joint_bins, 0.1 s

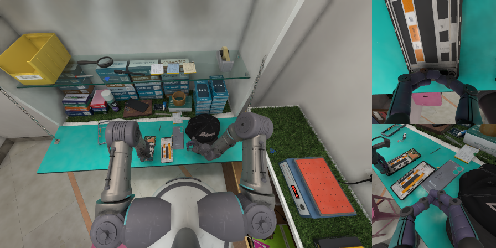R joints 114 12 22 125 158 -42 -125, 327 -33 849, 51 57 -65, 74 -67 -1, 0, tips 0 -4 94, 8 -1 96, -8 0 96. L joints 111 -1 -1 108 109 7 -35, 293 208 757, 2 14 -99, -29 -95 -13, 0, tips 0 7 85, 8 2 82, -8 -8 86. Torso joints 304. Camera 48 -4 1528, 52 -3 -86, -6 -100 0

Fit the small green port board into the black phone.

128 128 128 128 128 128 128 0 128 128 128 128 128 128 128 128 128 127 128 128 128 128 128 128 0 128 128 128 128 128 128 128 128 128 128
